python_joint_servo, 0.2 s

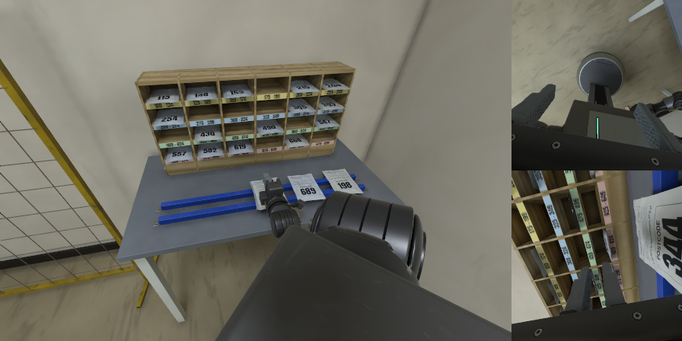R joints -12 -7 41 129 3 -28 92, 383 -571 898, 72 -69 -5, -3 3 -100, 17. L joints 162 20 -100 114 -72 68 -171, 300 119 1289, 0 0 -100, 0 -100 0, 110. Torso joints 694. Base. Head -57 39. Camera 97 -72 1401, 43 -65 -63, -83 -55 0
right.servo_j([-0.218, -0.120, 0.709, 2.253, 0.058, -0.489, 1.598])
right.gripper.move(0.017)
left.servo_j([2.824, 0.351, -1.739, 1.988, -1.260, 1.182, -2.976])
left.gripper.move(0.110)
torso.move(0.694)
base.move(0.000, 0.000, 0.000)
head.move(-0.986, 0.680)

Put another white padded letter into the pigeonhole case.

right.servo_j([-0.373, -0.189, 0.688, 2.333, 0.069, -0.373, 1.644])
left.servo_j([2.825, 0.351, -1.739, 1.988, -1.261, 1.182, -2.977])
